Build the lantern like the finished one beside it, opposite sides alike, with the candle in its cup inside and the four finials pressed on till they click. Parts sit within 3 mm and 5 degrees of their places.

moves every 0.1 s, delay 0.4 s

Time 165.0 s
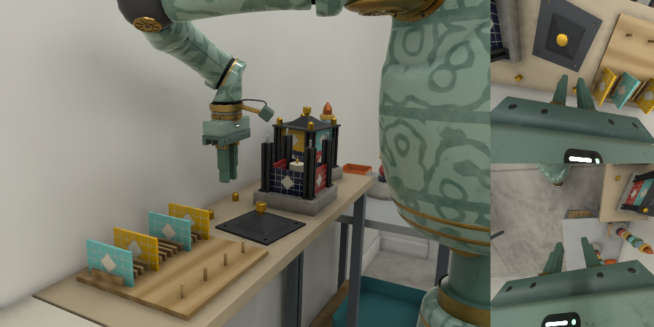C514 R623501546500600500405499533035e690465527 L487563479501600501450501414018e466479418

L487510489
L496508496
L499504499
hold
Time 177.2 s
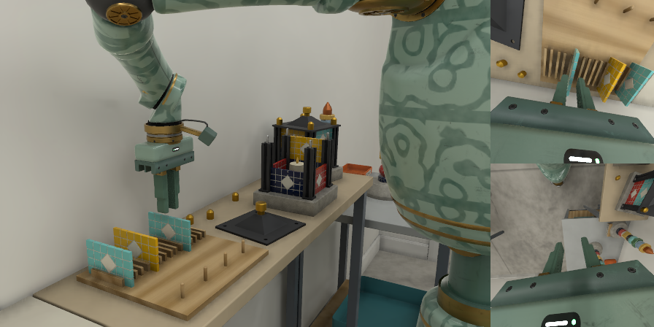C514 R623501546500600500405500533035e690465527 L463569450500600500450500413018e465478388

L500507500501499500500
L500514500
L500517500
L500515500
L500509500
L500503499
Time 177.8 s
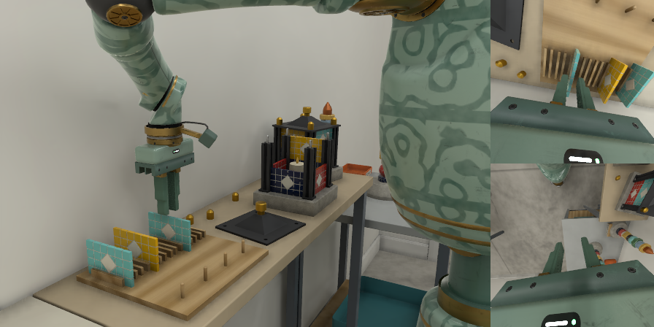C514 R623501546500600500405500533035e690465527 L463571450500600500451500413018e465478388

hold
hold
L500500500500500500482
hold
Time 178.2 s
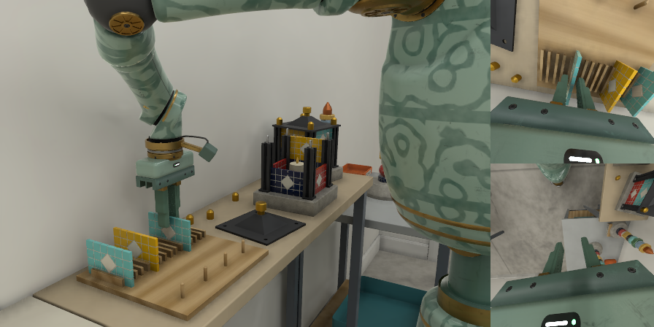C514 R623501546500600500405500533035e690465527 L463576451500600500451500413018e465481390

hold
hold
L500498500
L500492500
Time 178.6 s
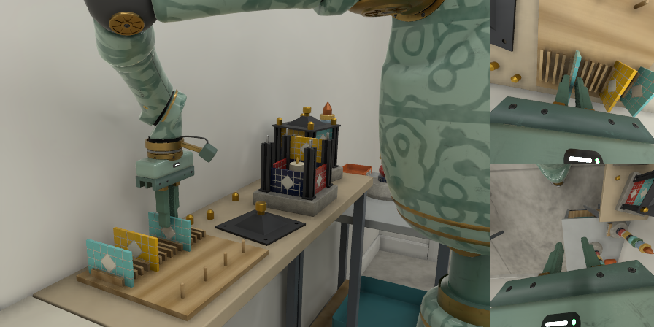C514 R623501546500600500405500533035e690465527 L463576450500600500451500413005e465481390

L500483500
L501471501
L503461502500499500500
L506456505500496500500
L511457509500493500500
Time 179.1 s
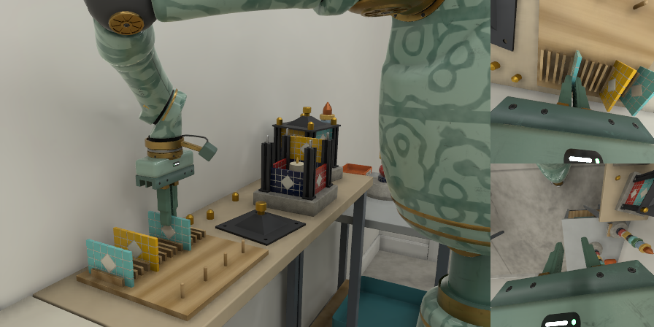C514 R623501546500600500405500533035e690465527 L463575451500600500451500413005e465480390

L519462515499490500500
L526466521499486500500e497487516
L531474525500483500500
L533482527500481499500
